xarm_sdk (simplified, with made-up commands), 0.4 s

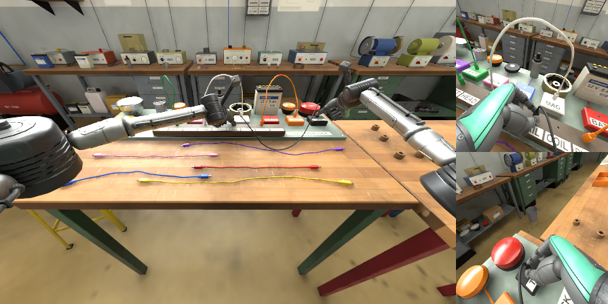R 813 -408 926, 58 37 -72, 38 -91 -16, 3, tips 11 32 126, 17 53 126, 7 45 62, -11 43 56, -22 42 51. L 738 -14 922, 42 -57 -71, -79 -61 1, 2, tips 15 -34 124, 17 -56 127, 7 -45 63, -11 -43 56, -22 -42 51. Base. Head 0 27. Camera 189 0 1221, 77 0 -64, 0 -100 0
right.set_servo_cartesian([812.7, -408.4, 926.4, -167.6, -42.2, 14.0])
right.set_gripper_position(22)
right.move_thumb(11.1, 31.7, 125.6)
right.move_index(16.6, 53.2, 126.1)
right.move_middle(6.7, 45.1, 62.5)
right.move_ring(-10.7, 42.6, 56.5)
right.move_little(-21.7, 41.6, 51.2)
left.set_servo_cartesian([738.3, -13.9, 921.9, 179.0, -44.9, -51.9])
left.set_gripper_position(13)
left.move_thumb(14.6, -34.0, 124.2)
left.move_index(16.7, -56.1, 126.6)
left.move_middle(6.8, -44.9, 62.9)
left.move_ring(-10.5, -42.7, 56.3)
left.move_little(-22.2, -41.9, 51.3)
base.move(0.0, 0.0, 0.0)
head.move(0.1, 27.0)

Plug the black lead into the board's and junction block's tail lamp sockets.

right.set_servo_cartesian([813.4, -408.1, 926.3, -167.6, -42.2, 14.0])
right.set_gripper_position(85)
right.move_thumb(13.1, 26.3, 125.6)
right.move_index(16.4, 61.4, 126.2)
right.move_middle(6.7, 45.1, 64.5)
right.move_ring(-10.7, 41.6, 57.5)
right.move_little(-21.7, 40.6, 52.2)
left.set_servo_cartesian([738.9, -14.0, 920.0, 179.1, -44.6, -51.9])
left.set_gripper_position(78)
left.move_thumb(15.0, -27.7, 124.3)
left.move_index(15.9, -63.2, 125.6)
left.move_middle(6.8, -44.9, 64.9)
left.move_ring(-10.2, -42.4, 56.9)
left.move_little(-22.2, -40.9, 52.3)
base.move(-0.2, 0.0, 0.0)
